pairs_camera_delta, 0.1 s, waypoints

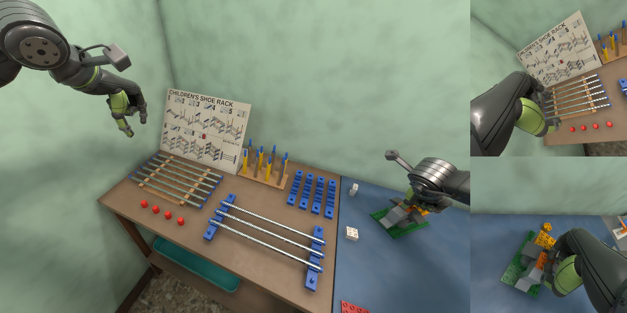R 539 158 595, 0 75 66, 95 -21 24, 0, tips 18 37 106, 19 56 108, 6 43 74, -10 40 66, -21 39 60. L -234 -75 452, 0 76 65, -17 64 -75, 25, tips 15 -19 125, 15 -75 125, 6 -44 74, -10 -40 67, -21 -39 59. Base. Camera 599, 0 -76 -65

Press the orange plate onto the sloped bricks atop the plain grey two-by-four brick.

R: position x=+0 y=+12 z=+8 rotation rx=-0.1 ry=-0.1 rz=+0.1 grip=+1 thumb thumb_x=+0 thumb_y=+3 thumb_z=-3 index index_x=+1 index_y=-7 index_z=-3 middle middle_x=+0 middle_y=+0 middle_z=-2 ring ring_x=+0 ring_y=+0 ring_z=-3 little little_x=+0 little_y=+0 little_z=-3 | L: position x=+0 y=+0 z=+0 rotation rx=+0.0 ry=-0.2 rz=+0.2 grip=+1 thumb thumb_x=+0 thumb_y=+1 thumb_z=-1 index index_x=+1 index_y=+0 index_z=+0 middle middle_x=+0 middle_y=+0 middle_z=+0 ring ring_x=+0 ring_y=+0 ring_z=+0 little little_x=+0 little_y=+0 little_z=+0 | base forward=+0 left=+0 turn_left=+0.0
